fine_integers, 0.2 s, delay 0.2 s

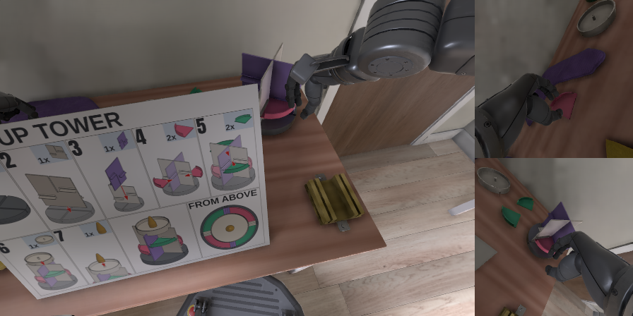R 497 -71 144, 0 -1 -100, 88 47 0, 21, tips 15 29 125, 24 65 125, 6 65 126, -10 41 66, -21 40 59. L 426 581 67, 3 13 -99, -97 25 0, 28, tips 15 -25 124, 24 -68 126, 6 -68 125, -10 -40 66, -22 -39 60. Base. Head 7 48. Camera 148 12 472, 53 8 -84, 12 -99 -2
49674,-7078,14396,16094,26901,-110,2114,1515,2866,12473,2385,6503,12531,649,6456,12563,-978,4057,6559,-2148,3957,5917,42587,58095,6732,-18597,24022,1268,2768,1506,-2541,12449,2353,-6833,12557,581,-6787,12534,-971,-4030,6608,-2151,-3901,5971,0,0,0,1260,8401

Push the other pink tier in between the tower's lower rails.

49725,-7085,14358,16096,26909,-110,2117,1512,2876,12473,2380,6562,12489,646,6462,12560,-976,4046,6481,-2118,3949,5861,46731,58044,4393,-18135,24234,1286,2759,1512,-2531,12451,2359,-6849,12560,578,-6802,12540,-975,-4038,6544,-2134,-3930,6011,13,2,0,1260,8401
